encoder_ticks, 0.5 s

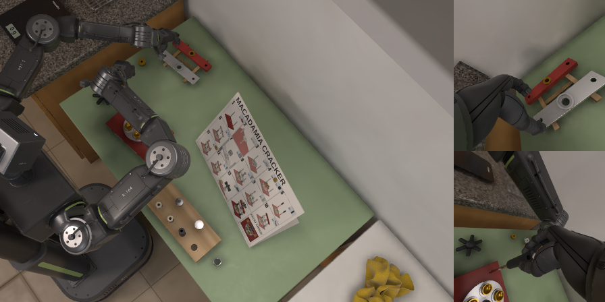R joints 114 10 -96 103 79 -64 61, 451 124 227, 3 -2 -100, 78 63 1, 12, tips 13 24 104, 20 48 105, 6 49 105, -8 36 47, -18 35 43. L joints 97 32 -112 73 69 -51 60, 683 191 80, 0 0 -100, -99 -10 0, 64, tips 13 -1 105, 19 -77 106, 5 -78 105, -9 -34 55, -18 -33 50. Torso joints 647. Base. Camera 186 -569 1550, 25 21 -94, 74 -67 4
3342,2160,956,3225,2941,1323,2746,12,13,24,104,20,48,105,6,49,105,-8,36,47,-18,35,43,3153,2408,775,2881,2828,1465,2736,64,13,-1,105,19,-77,106,5,-78,105,-9,-34,55,-18,-33,50,647,0,0,2048

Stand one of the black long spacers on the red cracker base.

3338,2154,937,3226,2936,1333,2753,0,14,38,100,19,43,103,5,42,102,-8,36,46,-18,35,43,3154,2408,775,2881,2828,1465,2736,64,13,-1,105,20,-77,106,5,-77,105,-9,-34,55,-18,-33,50,647,0,0,2048
